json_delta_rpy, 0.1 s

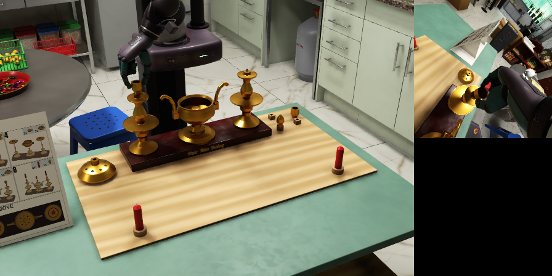R 426 -229 261, 0 0 -100, 7 -100 0, 19, tips 14 22 124, 16 68 126, 7 45 70, -10 42 62, -22 41 56. Base. Camera 1680 -517 809, -80 32 -50, 39 92 -3

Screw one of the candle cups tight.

{"arm": {"grip": 0.15, "thumb": {"thumb_x": -5.5, "thumb_y": 3.0, "thumb_z": 0.0}, "index": {"index_x": 4.9, "index_y": -3.0, "index_z": -0.1}}}
